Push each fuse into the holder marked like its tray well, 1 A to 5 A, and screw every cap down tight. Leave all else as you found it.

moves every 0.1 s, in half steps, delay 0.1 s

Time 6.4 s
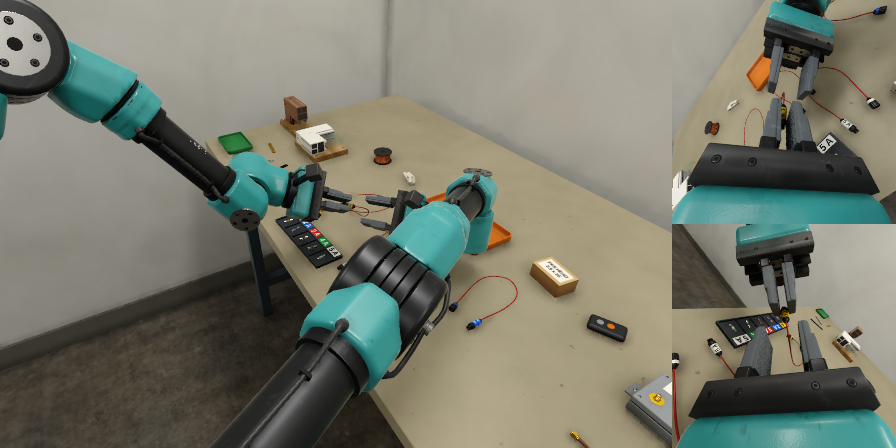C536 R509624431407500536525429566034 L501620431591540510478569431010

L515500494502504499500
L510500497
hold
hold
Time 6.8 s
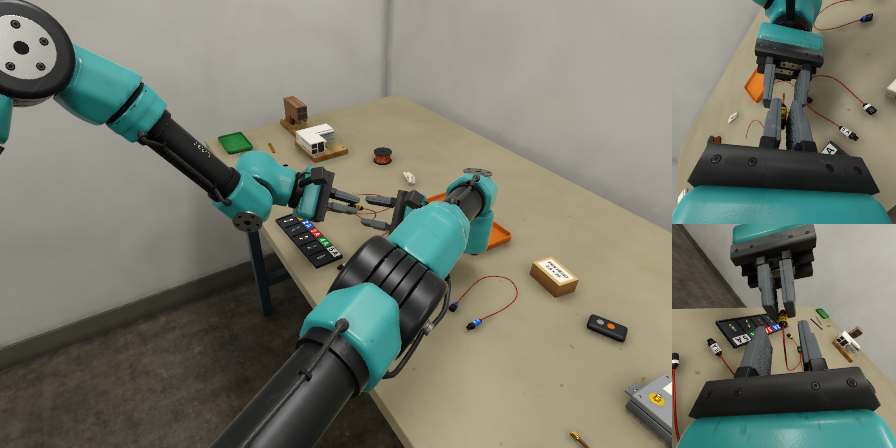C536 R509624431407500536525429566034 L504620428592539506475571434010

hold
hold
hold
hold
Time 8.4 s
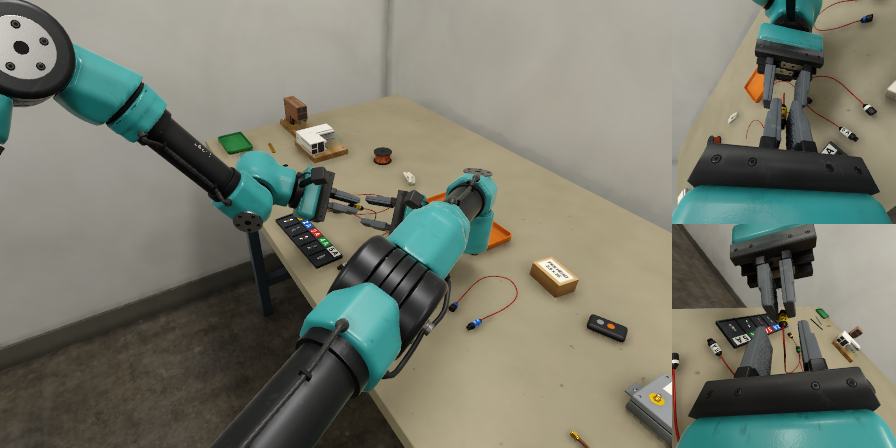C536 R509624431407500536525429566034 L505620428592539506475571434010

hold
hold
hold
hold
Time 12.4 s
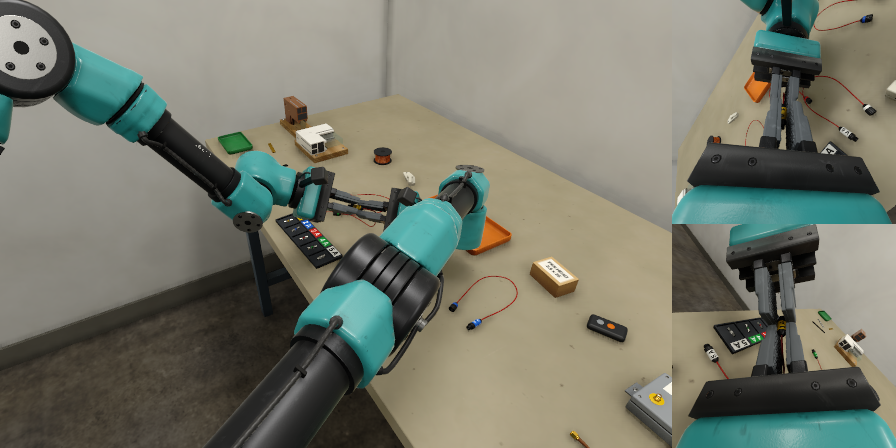C536 R506624432406501534523429567009 L505620428592539506475571434010

hold
hold
hold
hold
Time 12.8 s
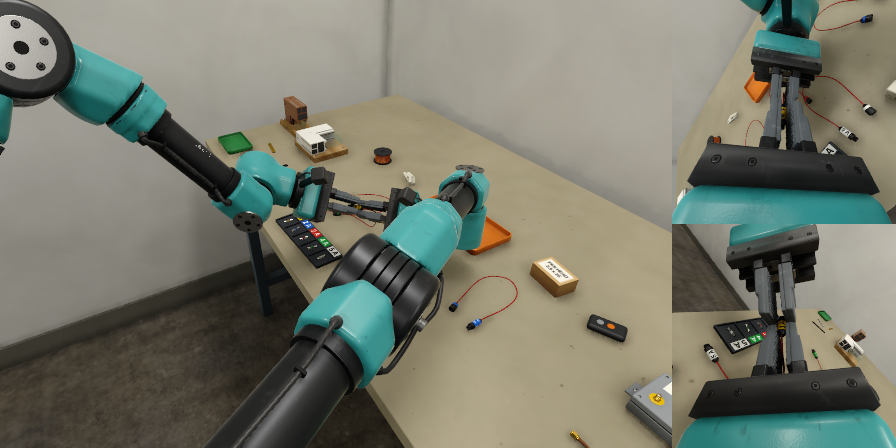C536 R506624432406501534523429567009 L505620428592539506475571434010

hold
hold
hold
hold
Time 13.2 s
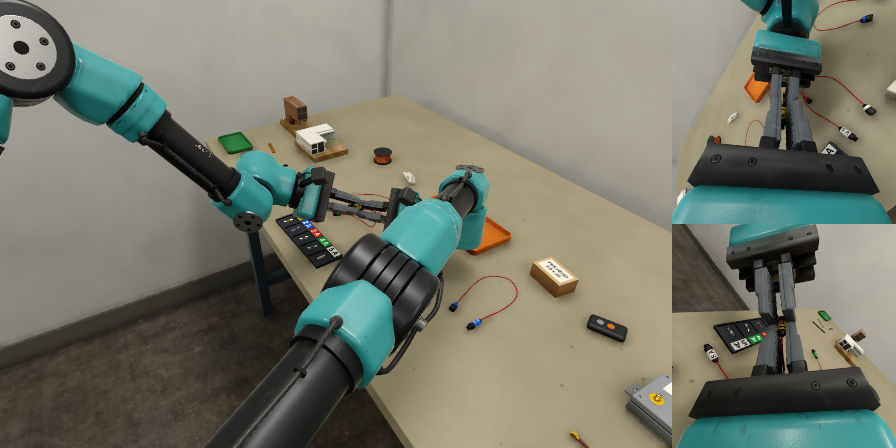C536 R506624432406501534523429567009 L505620428592539506475571434010

hold
hold
hold
hold
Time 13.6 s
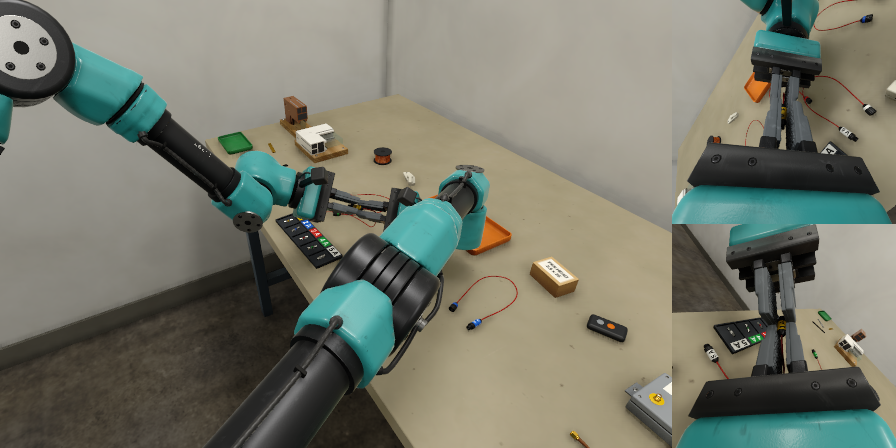C536 R506624432406501534523429567009 L505620428592539506475571434010

hold
hold
hold
hold
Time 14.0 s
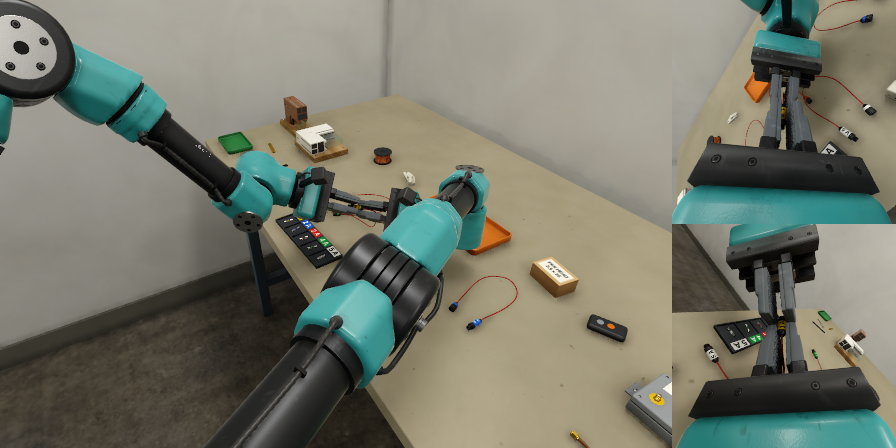C536 R506624432406501534523429567009 L505620428592539506475571434010

hold
hold
hold
hold
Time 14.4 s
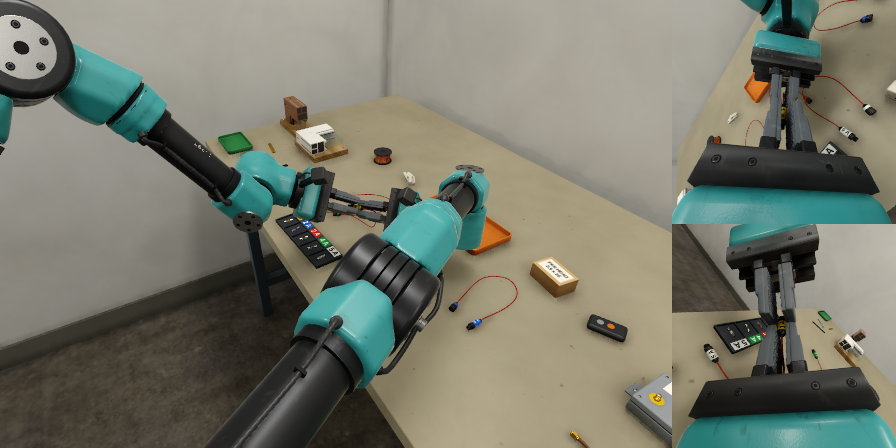C536 R506624432406501534523429567009 L505620428592539506475571434010

hold
hold
hold
hold
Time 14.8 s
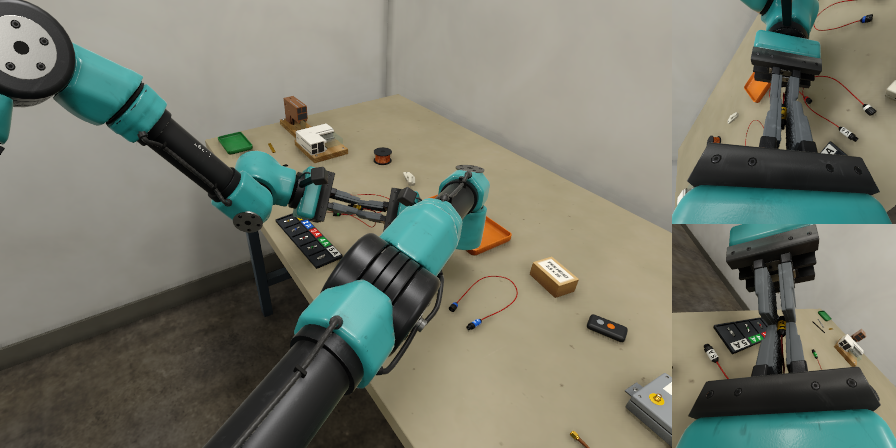C536 R506624432406501534523429567009 L505620428592539506475571434010

hold
hold
hold
hold
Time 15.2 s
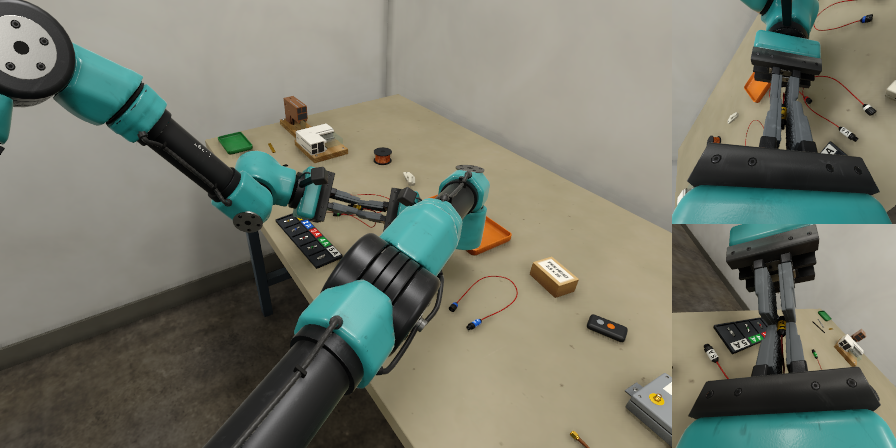C536 R506624432406501534523429567009 L505620428592539506475571434010

hold
hold
hold
hold
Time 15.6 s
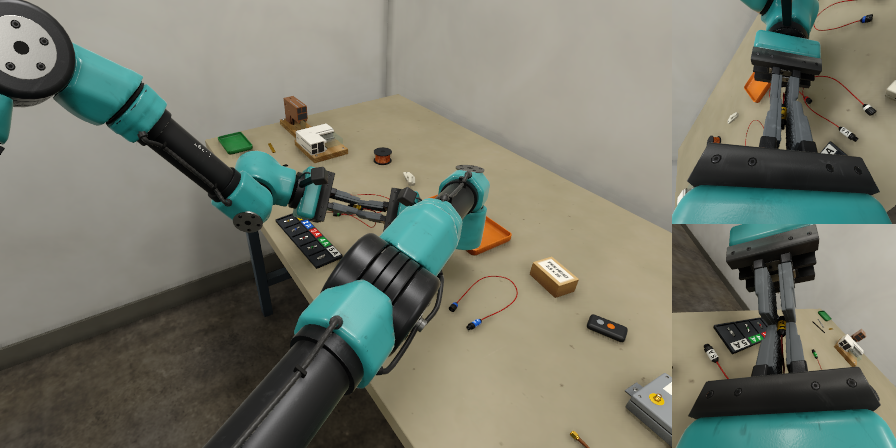C536 R506624432406501534523429567009 L505620428592539506475571434010

hold
L500500500500500500511
hold
hold
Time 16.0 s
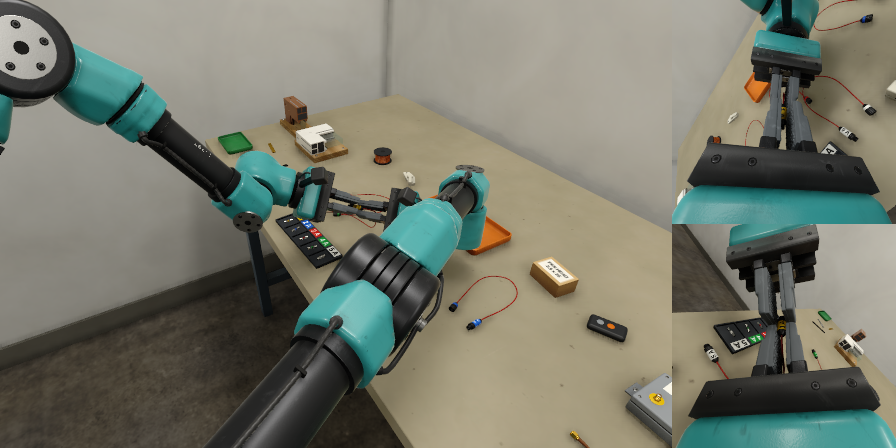C536 R506624432406501534523429567009 L505620428592539506475571434012

hold
L498500501
L493496499
L482492501
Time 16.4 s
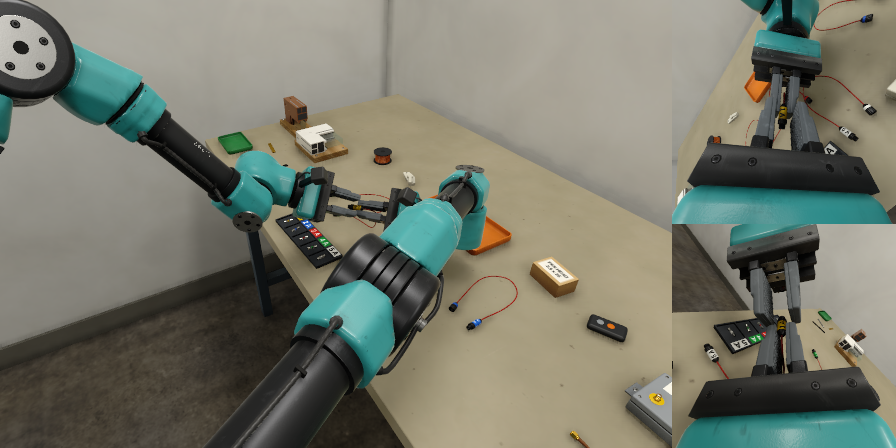C536 R506624432406501534523429567009 L504620428592539506475571434021

L466494505494494501500
L453500515485484502500
L442514532474472503500
L434528550463460504504
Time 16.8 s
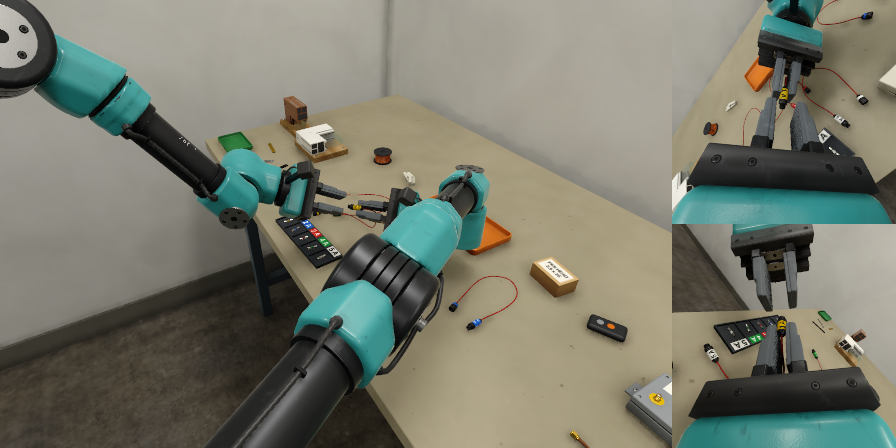C536 R506624432406501534523429567009 L496619430591540511480565426021

L430540560456452504500
L430544564455446502500
L429546565454444500500
L430546564455446498500
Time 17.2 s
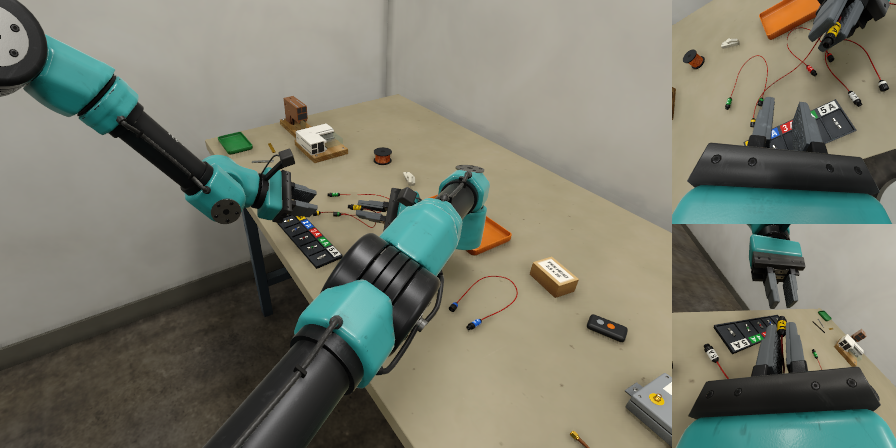C536 R506624432406501534523429567009 L479629445581549531515533407025

L433544560457448497500
L442538553463454495500
L458528540473466497500
L474518524483478498500
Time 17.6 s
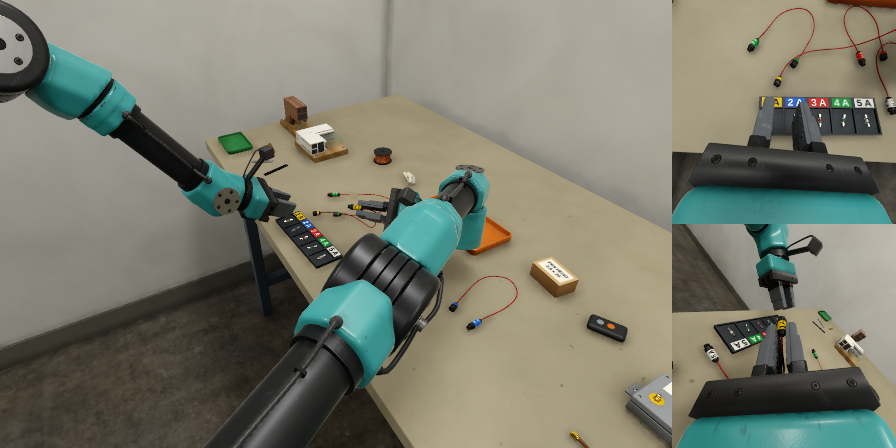C536 R506624432406501534523429567009 L467637456572556541545508411025

L488508511
hold
L500500500500498500500
hold
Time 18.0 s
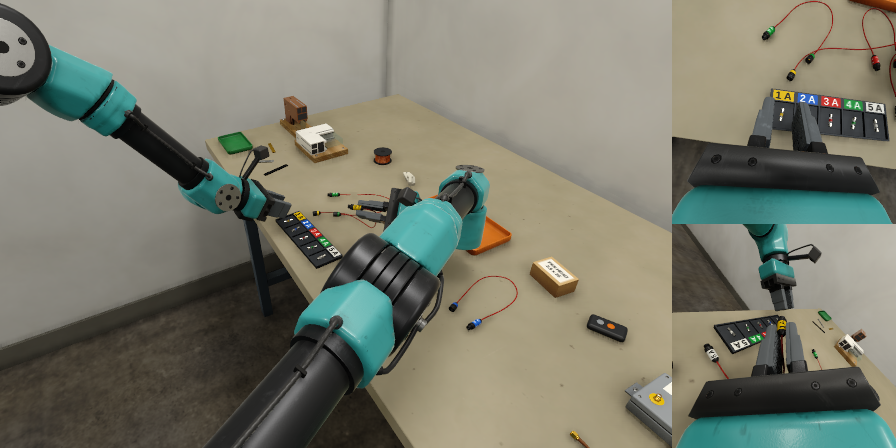C536 R506624432406501534523429567009 L464638458569558543551503414025

hold
hold
hold
hold
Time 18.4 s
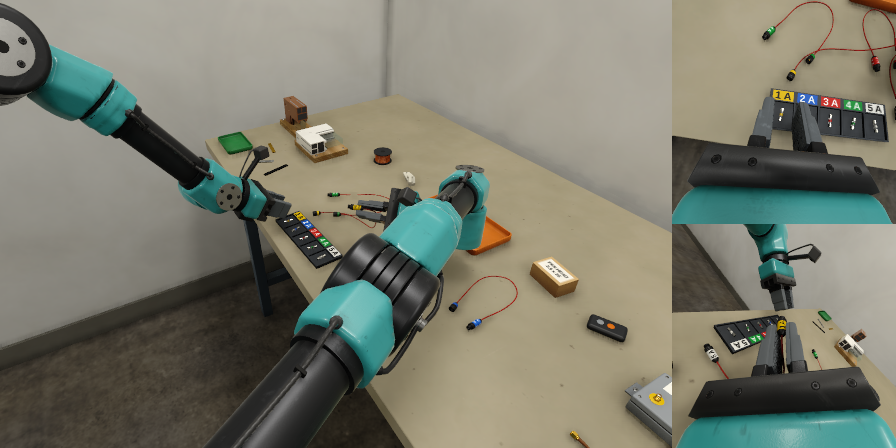C536 R506624432406501534523429567009 L464638458569558543551503414025

L504504503500500500485
L506510503
L509520504
L509526504500498500500
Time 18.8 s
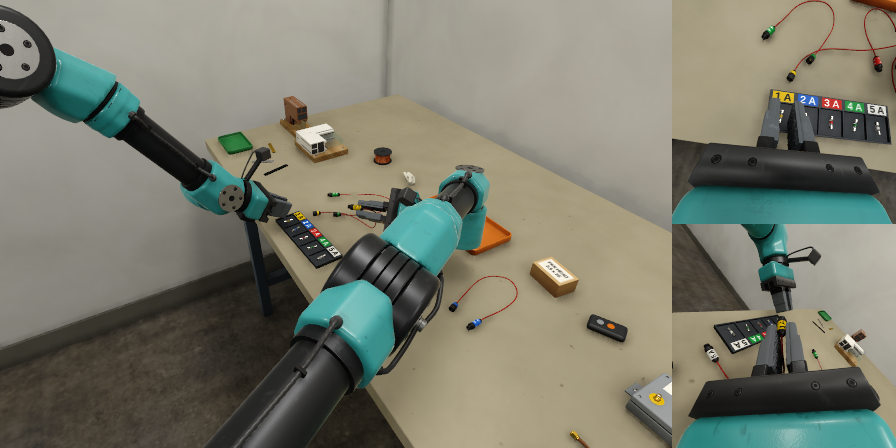C536 R506624432406501534523429567009 L465640458569558543551503414010

L506526503
L504522503
L501518502
L500510500
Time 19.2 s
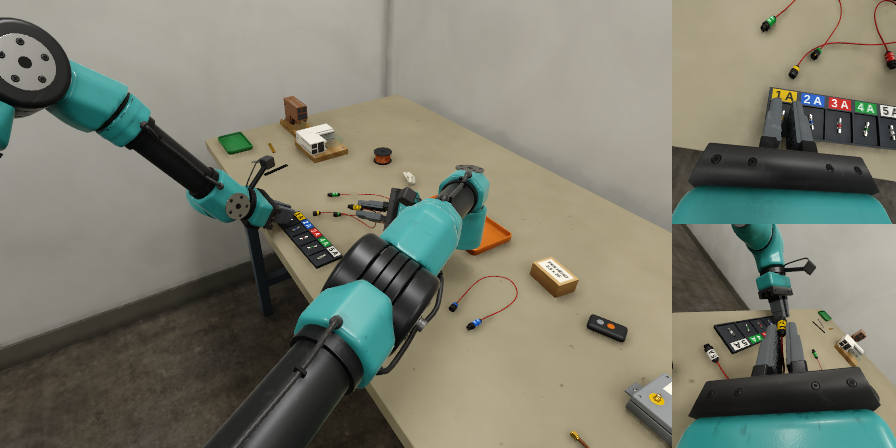C536 R506624432406501534523429567009 L467645459569558544552503415010

hold
L501506497
L502506499500500500490
hold
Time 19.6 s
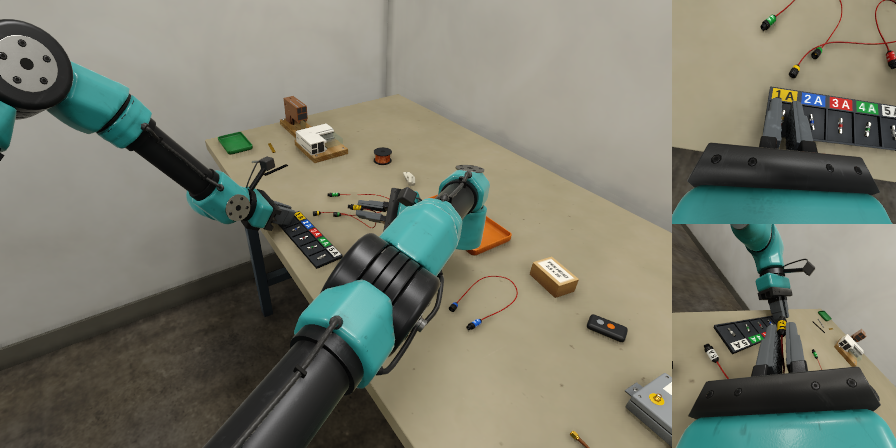C536 R506624432406501534523429567009 L467645459569558544552503415010

hold
hold
hold
hold
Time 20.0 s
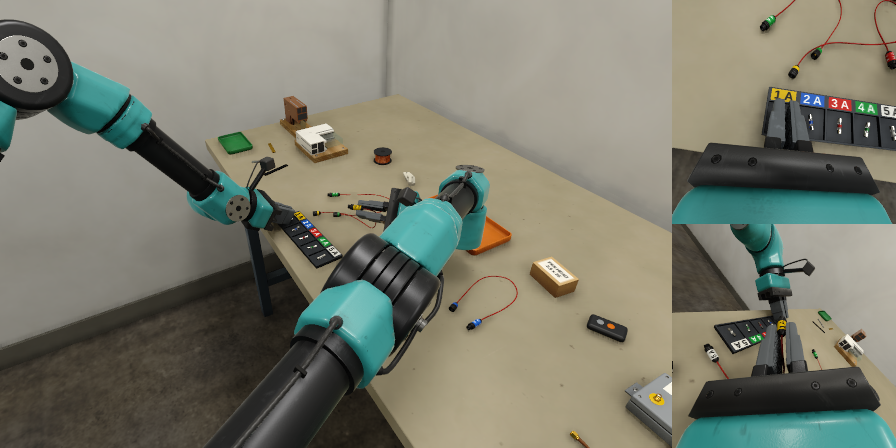C536 R506624432406501534523429567009 L467645459569557544552503415004

hold
hold
hold
hold
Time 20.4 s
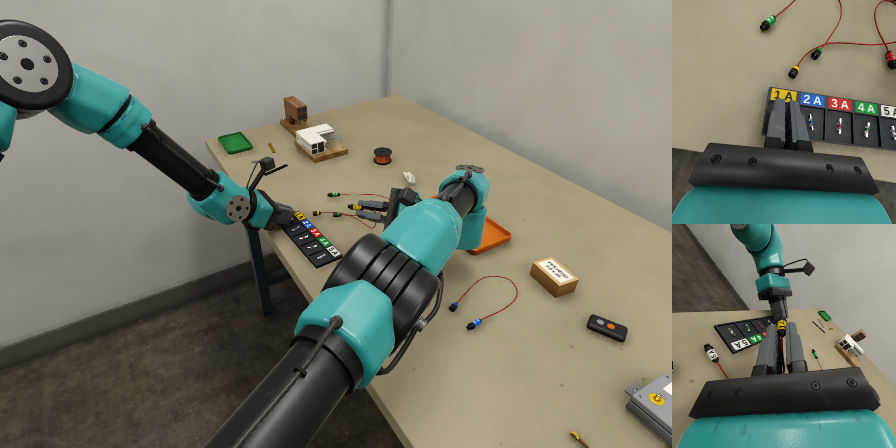C536 R506624432406501534523429567009 L467645459569557544552503415004

L499498498
L501488497501502502500
L508470493506508503500
L516458484514516504500
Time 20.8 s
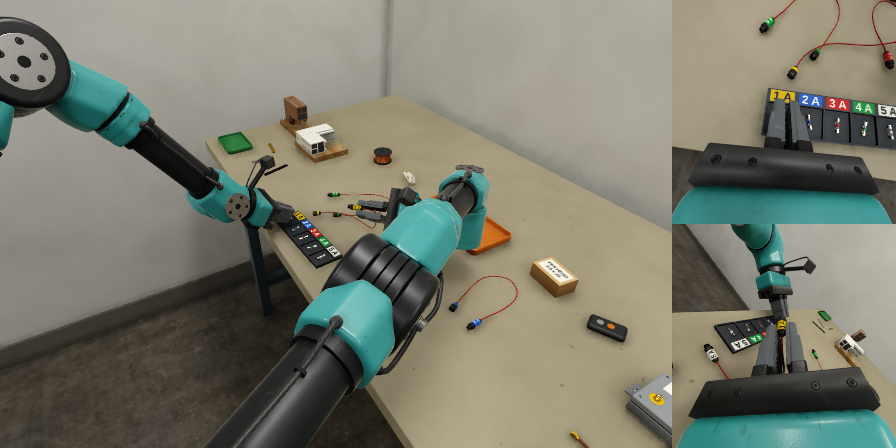C536 R506624432406501533523429567009 L467643458569558544551505414004

L528454468524530505500
L542454456533542507500
L550454449541548507500
L552456446544552505500
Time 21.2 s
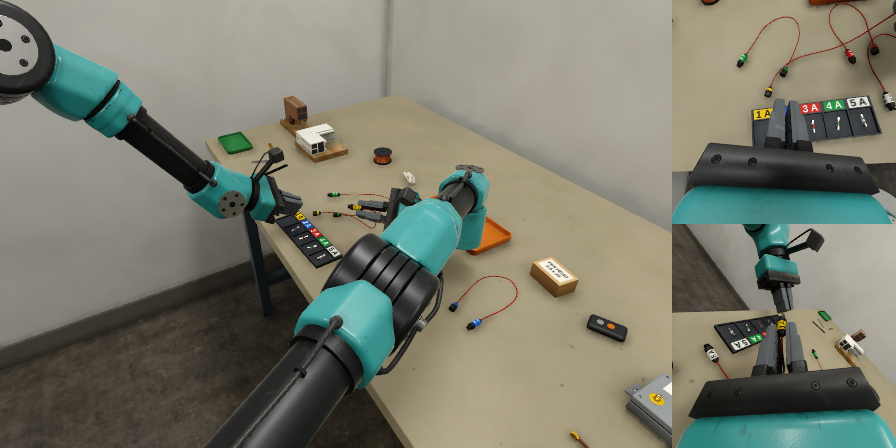C536 R506624432406501533523429567009 L474633451576553537527525407004

L553454443545554502500
L553456443546552500500
L550460447543548499500
L550466449537542497500
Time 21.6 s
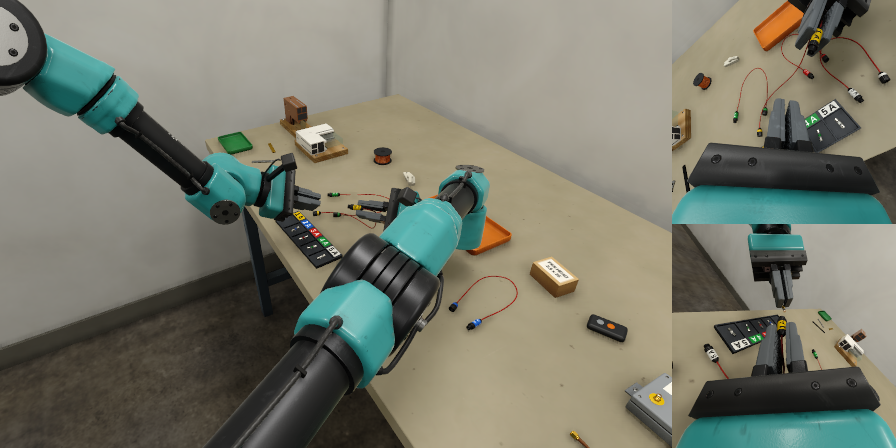C536 R506624432406501533523429567009 L487623437588544519488560421004

L544476460529530498500
L537486472517520497500
L526494485506510499500
L517500493
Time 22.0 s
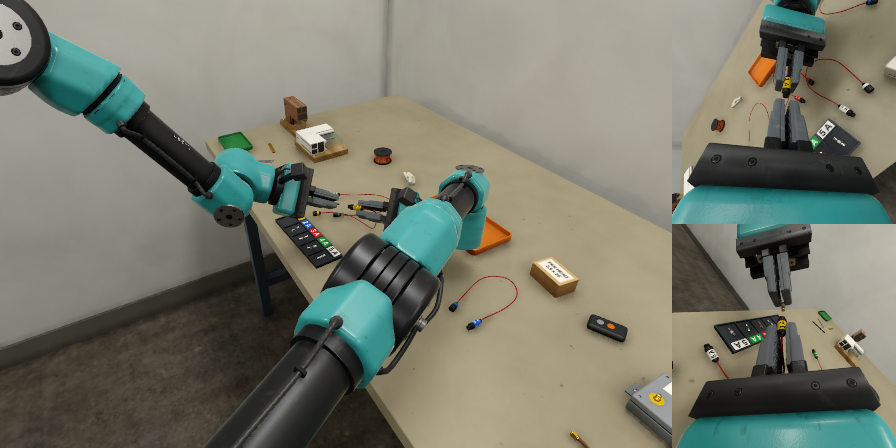C536 R506624432406501534523429567009 L495619431591540511477570433004

hold
L502502499
hold
hold
hold
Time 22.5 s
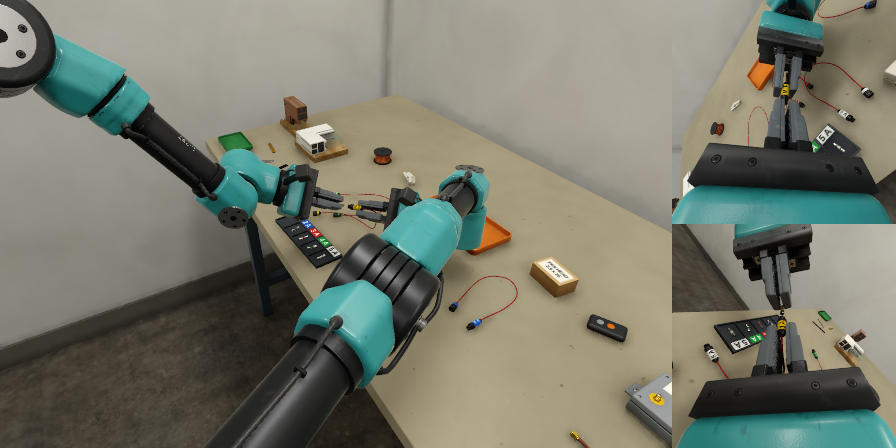C536 R506624432406501534523429567009 L497619430591540511477570433004

hold
L503500501501498502500
L504502500502494503500
L508502498
L510500497501496502500
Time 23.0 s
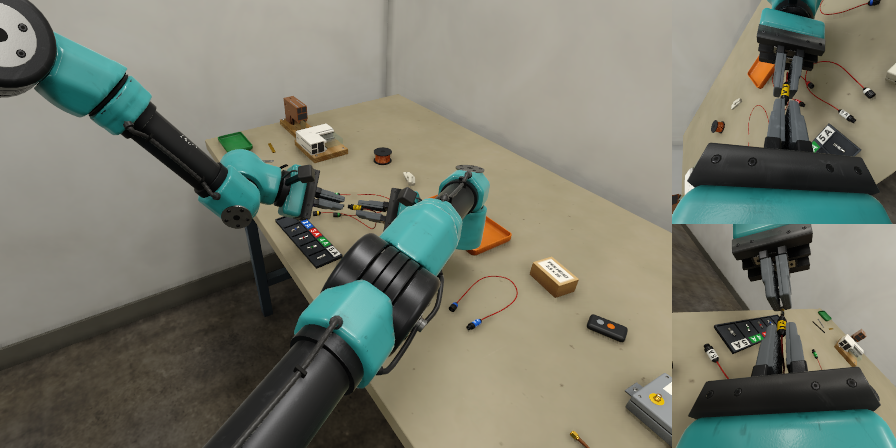C536 R506624432406501534523429567009 L497619430590541513477571433004

L510500497
L510500497
L508500498
L506500499
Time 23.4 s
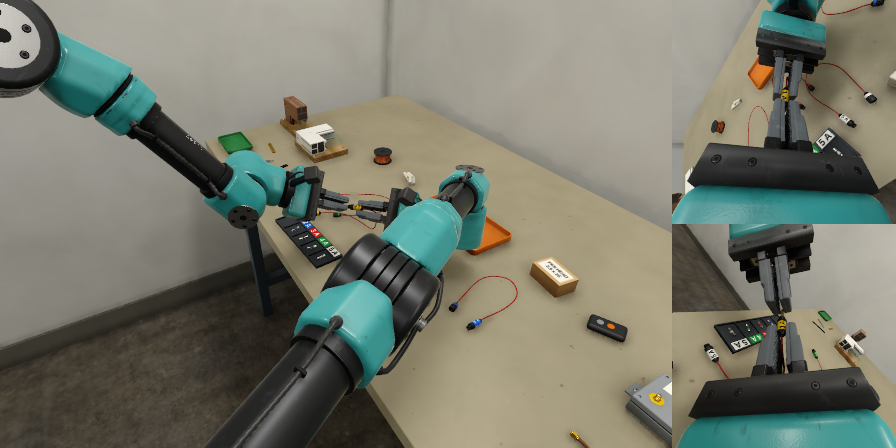C536 R506624432406501534523429567009 L499620430590542514478571433004

hold
L502500499
hold
L500500500
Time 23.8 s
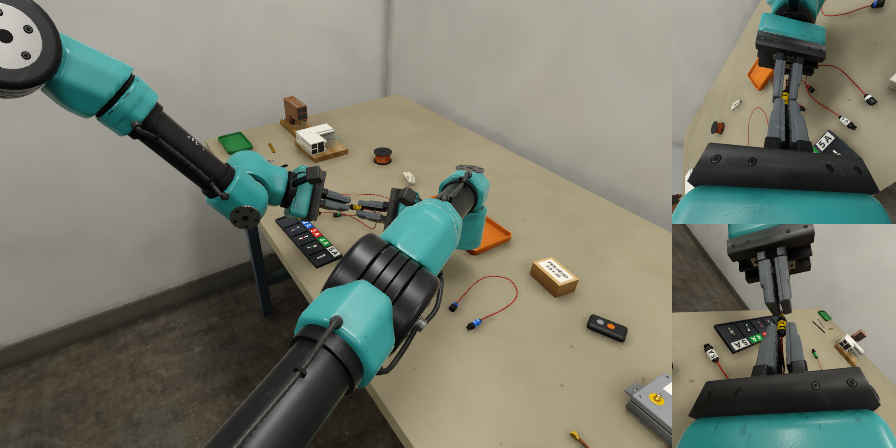C536 R506624432406501534523429567009 L500620429590542514478571433004

hold
L500500500
L502500499
L505500497
L510500497
L511500496
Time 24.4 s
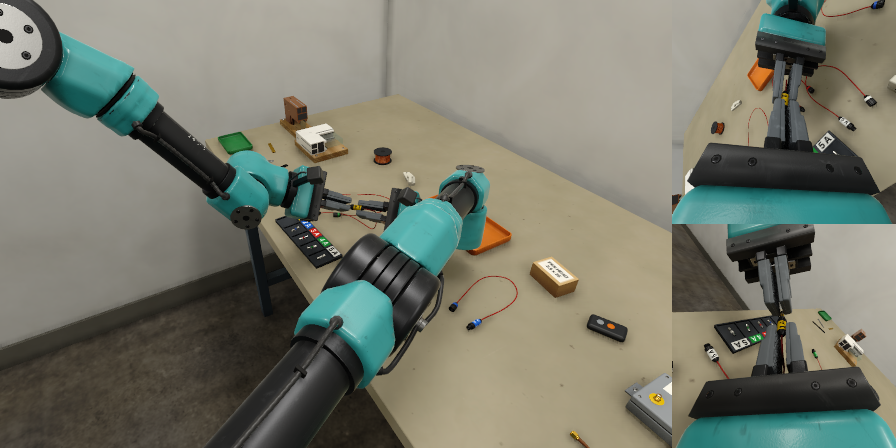C536 R506624432406501534523429567009 L501619429590542515478571433004

L511500496
R497500502 L513500495
L513500495
L513502495
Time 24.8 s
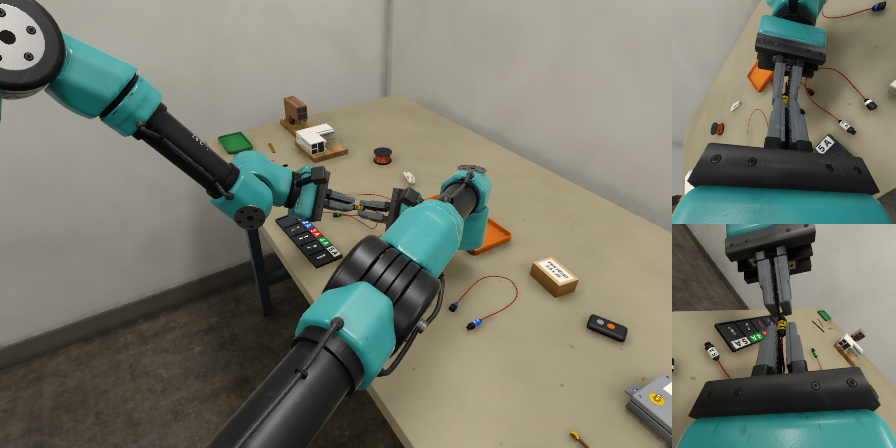C536 R507624432406501534523429567009 L502619429589542515478571433004

hold
hold
hold
L500500500
L497500502
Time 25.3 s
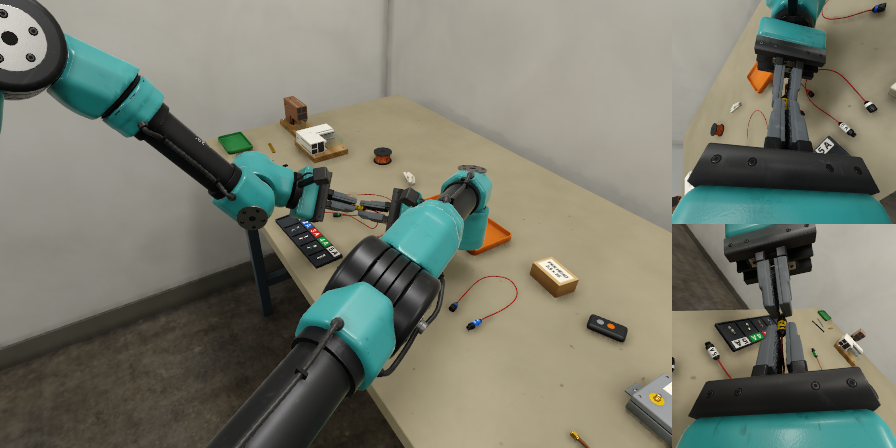C536 R507624432406501534523429567009 L503619429589542515478571433004

L496500500
L497502499500502500512
hold
L498500501500500500500
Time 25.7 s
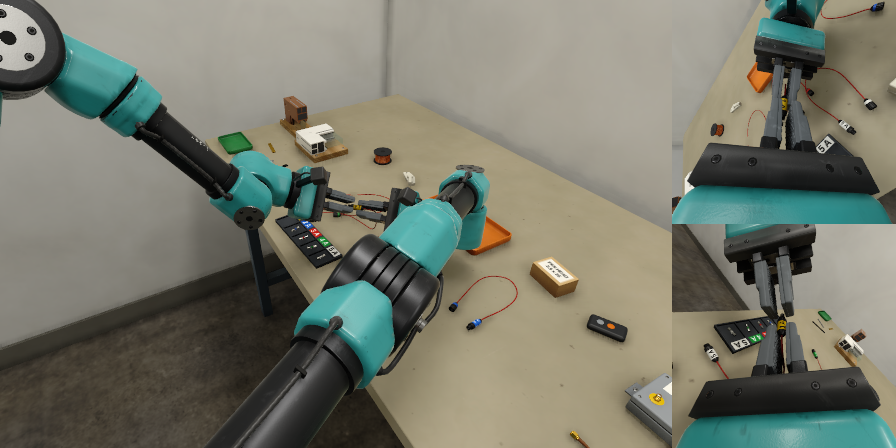C536 R506624432406501533523429567009 L502620429590542514477571433014

hold
hold
L495498498
L486492499
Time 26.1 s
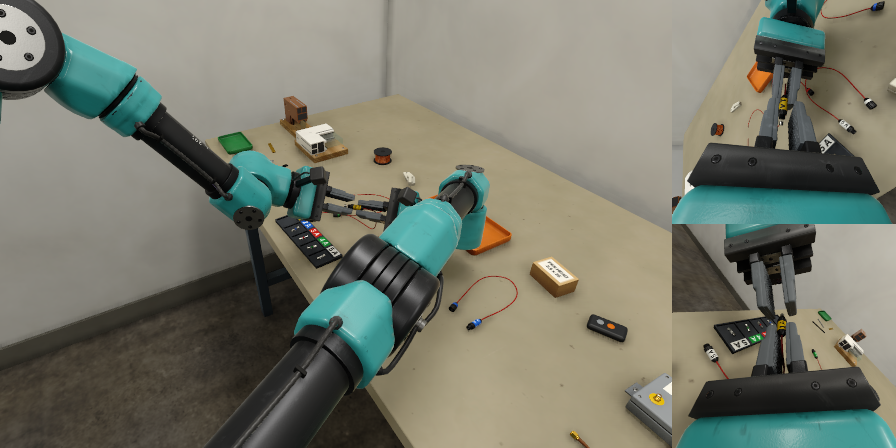C536 R506624432406501534523429567009 L501619429590542514477571433016

L476482502503496498500
L472474507509490495500
L477464517517478490500
L485458531525468488500
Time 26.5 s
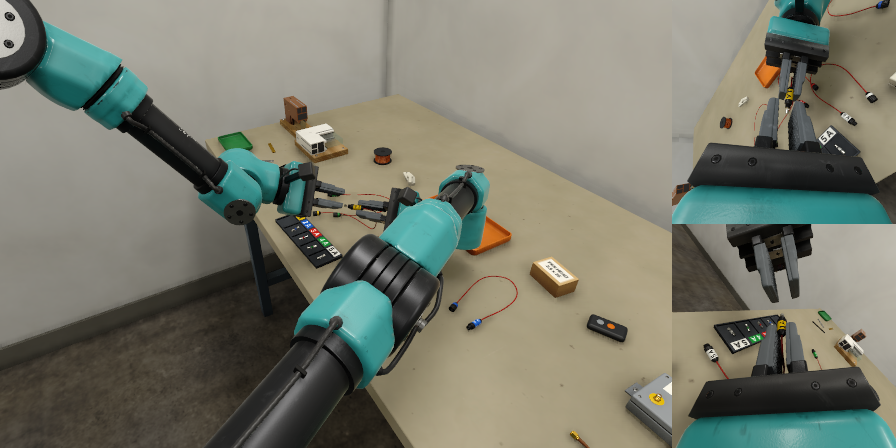C536 R506624432406501533523429567009 L496614431590537525486576437016

L489460538530462492500
L492466539530460497500
L493470541528454501500
L494476542524450505500
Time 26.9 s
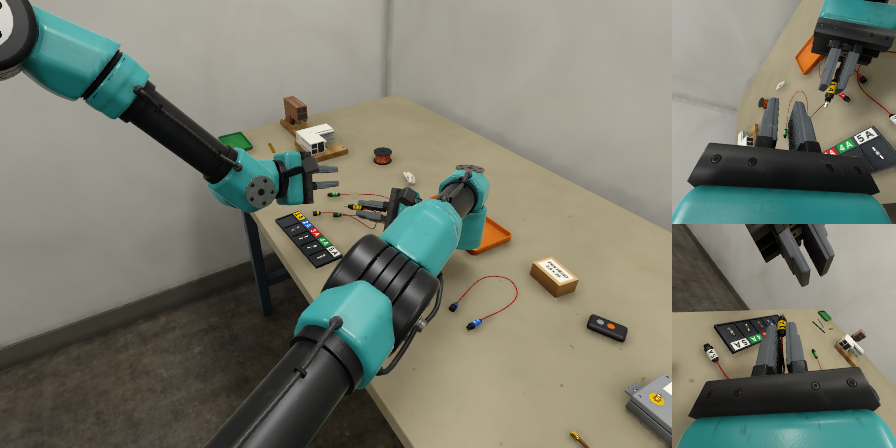C536 R506624432406501534523429567009 L494607438581526553504587452016

L491484542520448512500
L489492538516446516500
L486498537508444518513
L488508536498444522500
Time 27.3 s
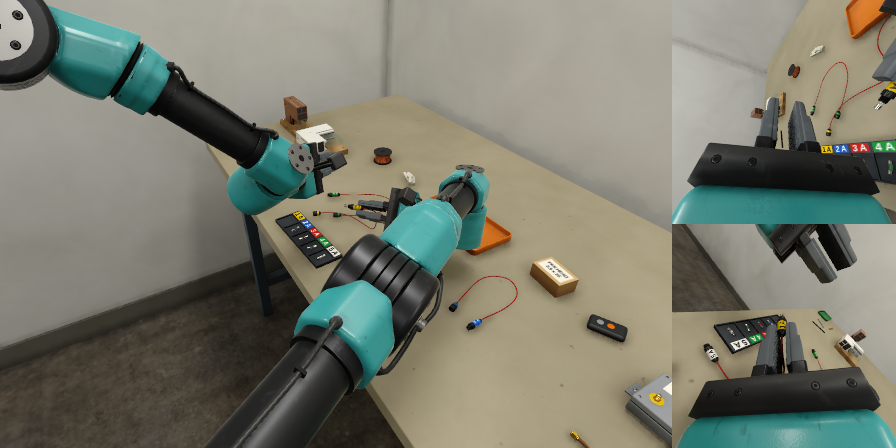C536 R506624432406501534523429567009 L491604447551523583511594468016

L486518537490444524500
L487530535479448523500
L485538531469452522500
L487548530459456521500
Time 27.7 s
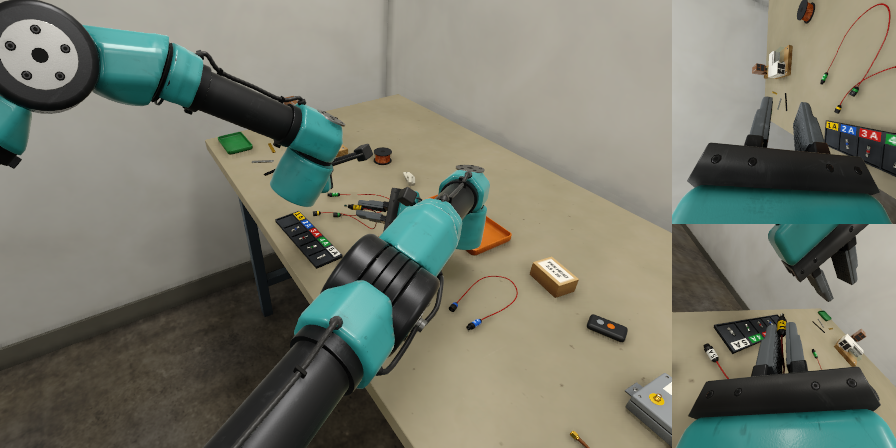C536 R506624432406501534523429567009 L488608454510538592508592461029

L488556527448462518500
L489562525442474512500
L494568522437482506500
L496570521435492498500
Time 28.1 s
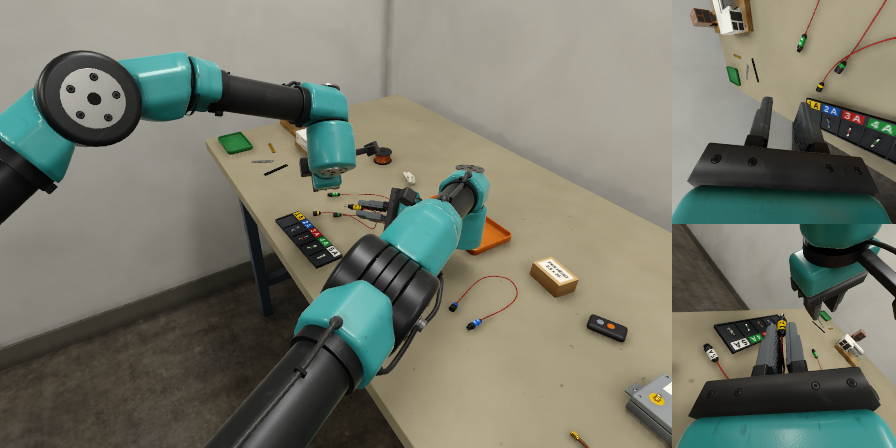C536 R506624432406501534523429567009 L486621460482570569512571431029

L497574520434500489500
L498570517440506483500
L500566516443510479500
L501550513457508480500
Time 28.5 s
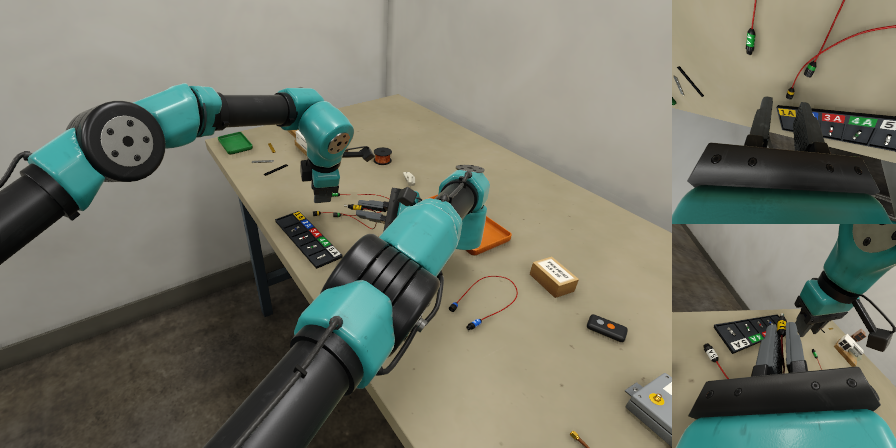C536 R506624432406501534523429567009 L486636464489595529515530406029

L500534509472506486500
L499518503484504493500
hold
L500502500
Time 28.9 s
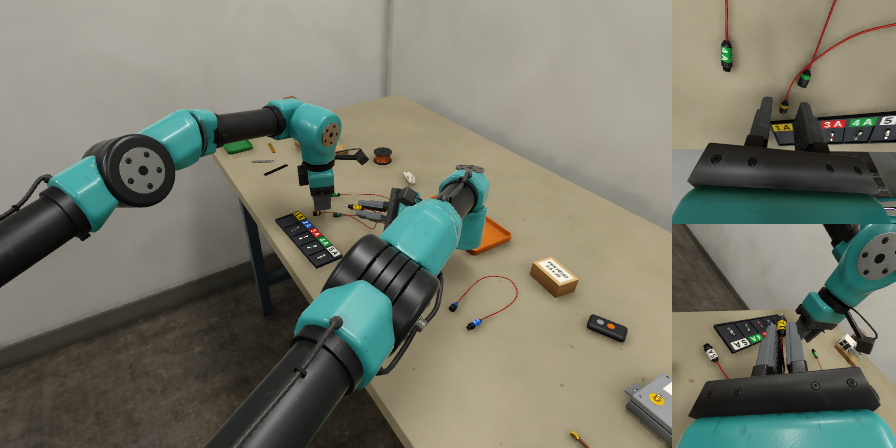C536 R506624432406501534523429567009 L485642465499599510513510401029

hold
hold
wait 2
L500504500500500500492
L500512500
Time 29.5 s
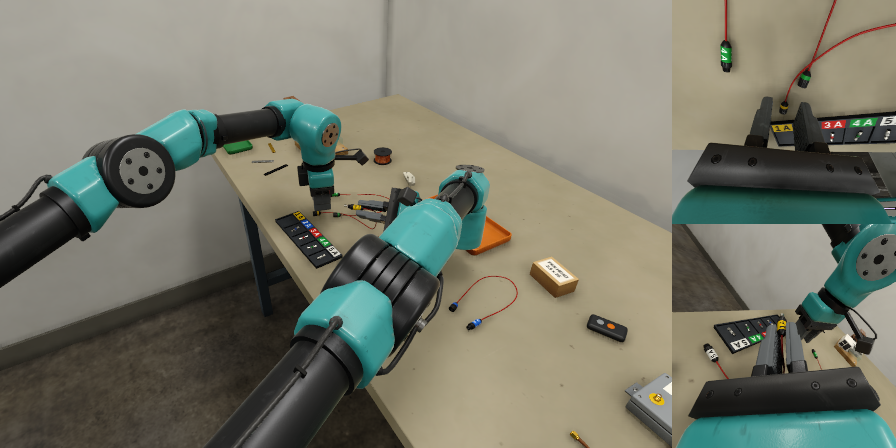C536 R506624432406501534523429567009 L486642465499599510514510401027

L500520500
L501524502
L501524502
L500522500
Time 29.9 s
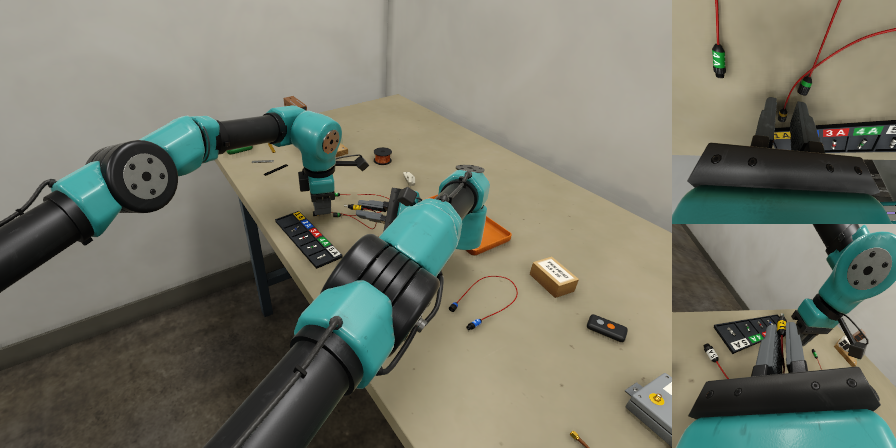C536 R506624432406501534523429567009 L486647466499599510513510401021

L500516500
L500510500
hold
hold
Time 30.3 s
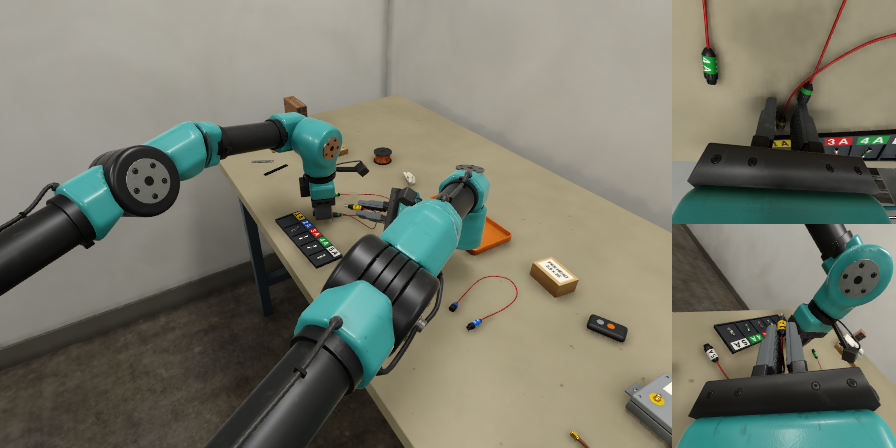C536 R506624432406501534523429567009 L486650465499599510513510401021

L500500500500500500479
hold
hold
hold
hold
